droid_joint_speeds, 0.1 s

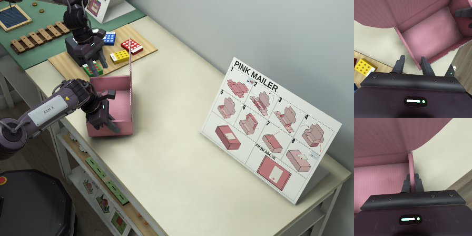R joints 42 29 -77 90 -36 -58 110, 515 -63 851, 50 0 -87, 0 -100 0, 9. L joints 14 41 -26 108 -72 -43 74, 460 174 920, 31 -22 -93, -58 -82 1, 44. Torso joints 846. Base. Camera 649 -1207 2090, 5 69 -73, 100 -7 0

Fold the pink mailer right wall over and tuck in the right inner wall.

[0.00, -0.01, 0.00, 0.00, 0.00, -0.01, 0.00, 1.00, -0.02, 0.03, 0.05, -0.02, 0.01, 0.03, 0.04, 0.54, 0.000, 0.000, 0.000, 0.00]
